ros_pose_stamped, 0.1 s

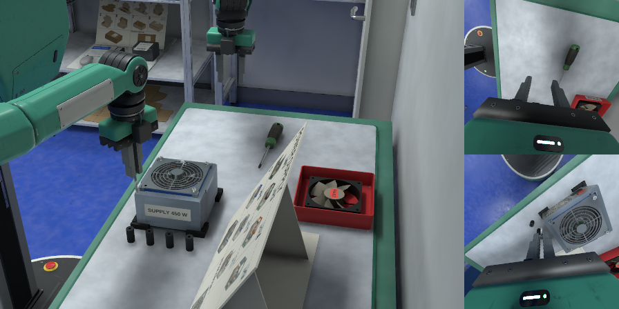R 446 -219 164, 1 0 -100, 41 91 0, 8. L 552 185 198, 0 0 -100, 100 0 0, 42. Base. Camera 860 -1146 795, -19 84 -52, 98 22 0
right_pose: {position: {x: 0.4459, y: -0.2189, z: 0.1641}, orientation: {x: 0.212, y: 0.977, z: 0.001, w: 0.004}}
right_gripper: {position: 0.0078}
left_pose: {position: {x: 0.5524, y: 0.1848, z: 0.1982}, orientation: {x: 0.706, y: 0.708, z: -0.001, w: 0.000}}
left_gripper: {position: 0.0424}
base: {forward: 0.0000, left: 0.0000, turn_left: 0.000}

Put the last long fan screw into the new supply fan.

right_pose: {position: {x: 0.4483, y: -0.2093, z: 0.1712}, orientation: {x: 0.000, y: 1.000, z: -0.001, w: 0.007}}
right_gripper: {position: 0.0000}
base: {forward: 0.0000, left: 0.0001, turn_left: 0.000}
